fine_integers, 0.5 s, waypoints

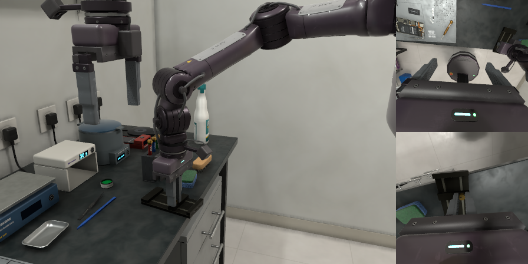R 541 -163 31, 0 0 -100, 15 99 0, 13. L 543 64 321, 0 0 -100, 0 -100 0, 110. Camera 266 491 444, 30 -90 -32, -95 -31 1
54077,-16263,3057,-2424,-31297,-29,1304,54278,6427,32056,-31400,-3,27,11000

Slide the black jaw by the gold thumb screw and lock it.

54830,-16388,2591,-2405,-31290,-16,0,54242,6439,32074,-31402,-11,11,11000
